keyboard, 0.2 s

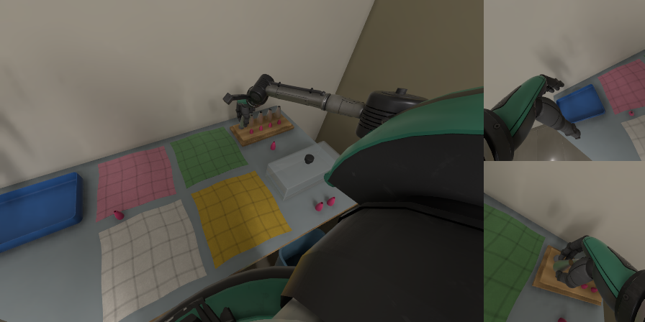R 16 498 628, 0 100 -1, -34 1 94, 22, tips 15 27 124, 24 64 125, 6 64 126, -10 43 56, -22 42 50. L -506 216 215, 0 100 0, 58 0 -81, 96, tips 15 12 123, 21 -106 124, 4 -106 125, -13 -107 122, -28 -104 102. Base. Head -36 49. Camera 592, 1 77 64, 100 -2 0

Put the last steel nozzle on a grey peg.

R> a4 f2 w19 e4 x15
